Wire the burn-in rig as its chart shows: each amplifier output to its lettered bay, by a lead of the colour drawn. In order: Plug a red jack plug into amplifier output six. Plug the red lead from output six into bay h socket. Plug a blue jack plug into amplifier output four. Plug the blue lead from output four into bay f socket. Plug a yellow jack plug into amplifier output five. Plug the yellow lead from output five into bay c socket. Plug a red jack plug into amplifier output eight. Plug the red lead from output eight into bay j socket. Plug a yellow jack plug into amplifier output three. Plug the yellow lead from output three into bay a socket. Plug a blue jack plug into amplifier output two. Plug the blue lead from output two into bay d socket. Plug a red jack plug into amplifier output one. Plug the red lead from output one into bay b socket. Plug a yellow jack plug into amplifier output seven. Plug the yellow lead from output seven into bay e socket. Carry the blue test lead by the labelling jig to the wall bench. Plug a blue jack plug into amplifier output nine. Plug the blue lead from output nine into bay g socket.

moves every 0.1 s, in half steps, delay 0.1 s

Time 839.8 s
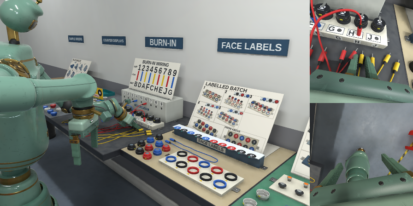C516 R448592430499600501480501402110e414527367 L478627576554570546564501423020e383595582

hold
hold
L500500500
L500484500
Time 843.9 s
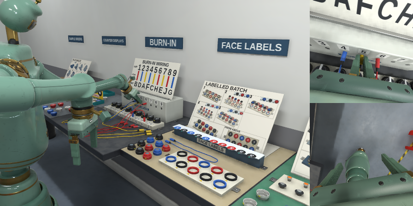C516 R448592430499600501480501402110e414527367 L479608639551572547566502425010e380580604

L499498498e485502507
L497498497
hold
hold
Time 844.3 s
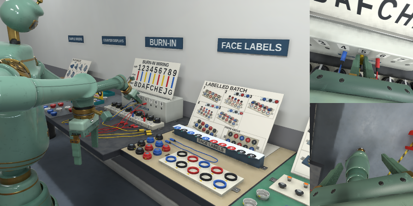C516 R448592431499600501480500402110e414527367 L479608639552571547566502425010e379581605

hold
L497498497500500500510
hold
hold
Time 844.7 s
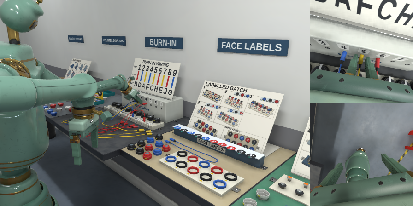C516 R448592430499600501480501402110e414527367 L478608638552571547566502425020e379581605

hold
L497496500
L489484491
L477470480500502500500
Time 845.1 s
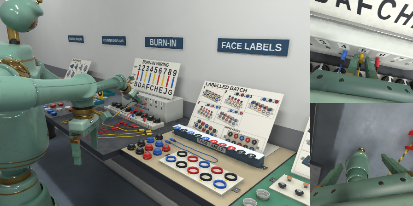C516 R448592430499600501480500402110e414527367 L477605637552571547566502425020e378581605

L472460471498508501500
L473458463498514501500
L490470448500520503500
L508486430498526504500
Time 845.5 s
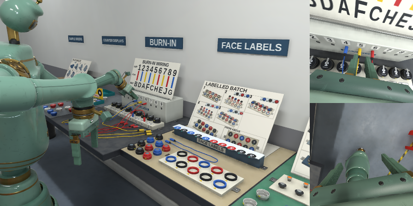C516 R448592431499600501480500402110e414527367 L473598629556571542558502419020e373582607

L518494405497528503500
L522498385498528501500
L523500377500528500500
L522500375500526500500e526512469
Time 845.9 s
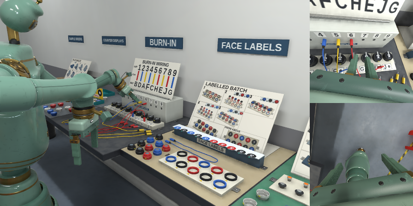C516 R448592430499600501480500402110e414527367 L477598605563573528539502408020e377585602

L523498377499526498500
L523498380499528498500
L521506384500526497500
L519520399500520497500
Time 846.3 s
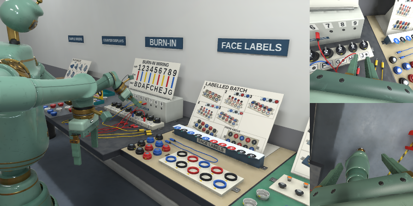C516 R448592430499600501480500402110e414527367 L483599575568572514518502402020e383588594

L512548431500514497500
L507572462
L503578485499504498500
L497574497
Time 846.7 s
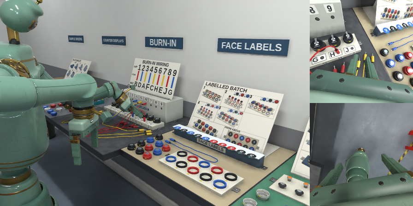C516 R448592430499600501480500402110e414527367 L485612568570571511513502401020e382592588

L497554503500500500500e487506503
L498528504
L498512501
hold
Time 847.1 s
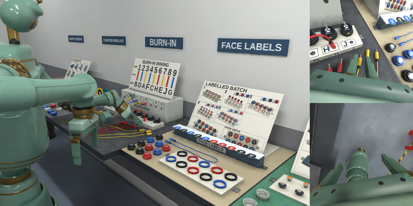C516 R448592430499600501480500402110e414527367 L485620568570571511513502401020e380593589

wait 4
L498498501
hold
hold
hold
L501514502
L501530502
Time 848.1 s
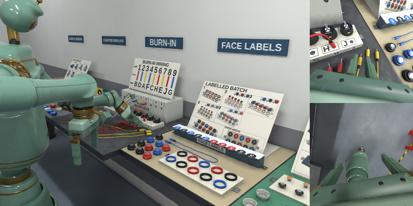C516 R448592430499600501480500402110e414527367 L485621568570571511513502401020e380593589

L498530501
L497524500
L499518498
L502510499500500500479
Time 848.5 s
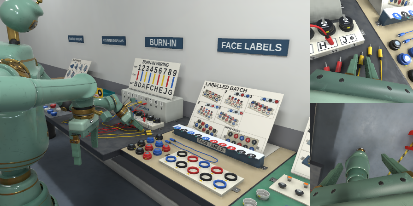C516 R448592430499600501480500402110e414527367 L485627568570571511513502401020e379594588

L500504500
hold
hold
L498498501500500500500
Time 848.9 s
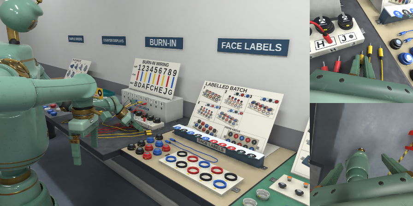C516 R448592430499600501480501402110e414527367 L485628568570571510513502401010e379594588

L498482501
L498458501
L500426500506506500500
L498402501515512503500
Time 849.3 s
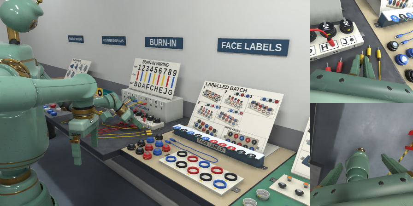C516 R448592430499600501480500402110e414527367 L485616568570571511510505401010e380593589

L494392508535526510500e536456530
L489392520554542514500
L474414546570556519500
L458440574579564524500
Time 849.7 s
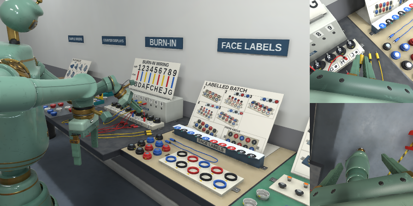C516 R448592430499600501480501402110e414527367 L482597573567572517480540410010e386582598

L445468595583568529500
L438490606583568531500
L437500610583570534500
L435500612580570537500
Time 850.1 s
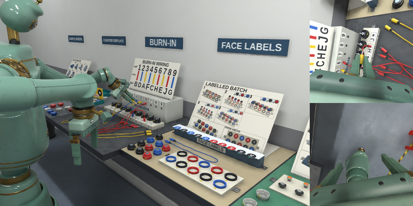C516 R448592430499600501480501402110e414527367 L469593596562573529433569472010e374569616

L435498609577568540500
L435500609576568542500
L435500609573566545500
L437500607569562546500
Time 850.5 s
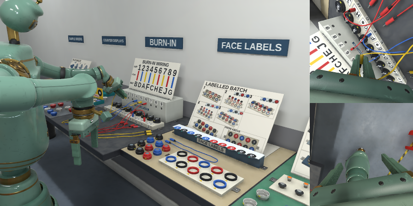C516 R448592430499600501480501402110e414527367 L454593620556572540419538545010e357556627

L439498603557552538500
L444502594542538530500
L458520571524522519500
L473542545509508508500
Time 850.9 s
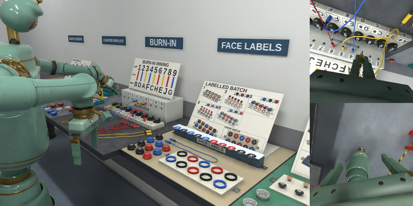C516 R448592430499600501480501402110e414527367 L442595640553571547433500574010e344549630

L487566522
L495582507
L500576500
L500558497
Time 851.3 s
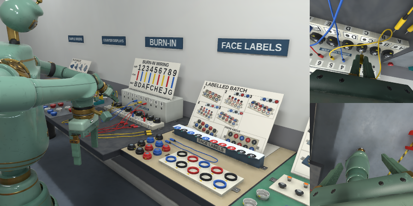C516 R448592431499600501480500402110e414527367 L441612643552571547434499575010e343553629

L500532497
L499512498
hold
hold
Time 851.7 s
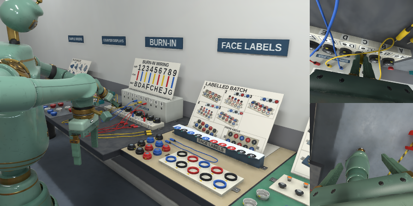C516 R448592430499600501480500402110e414527367 L441615643552571547434499575010e344555629

L500498500500502500500
hold
hold
L497506500
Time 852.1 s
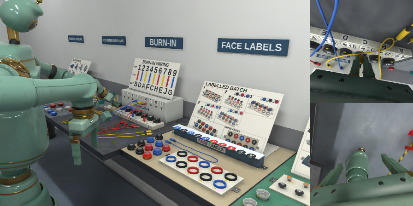C516 R448592430499600501480500402110e414527367 L441615643553571547434499576010e344555629

L497514500
L497522500502500499500
L499526498
L499528498
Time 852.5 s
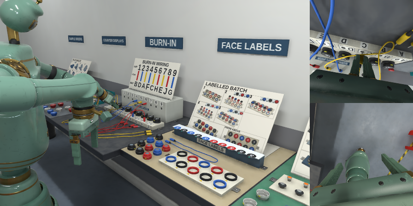C516 R448592430499600501480501402110e414527367 L440619643553570548434498575010e344557628

L500530500
L498530501
hold
L497522500
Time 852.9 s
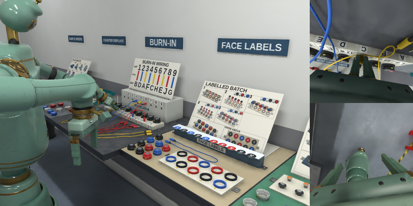C516 R448592430499600501480501402110e414527367 L440621643554568549434498576010e344558628

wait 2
L499508498
L499498498
L499494498
hold
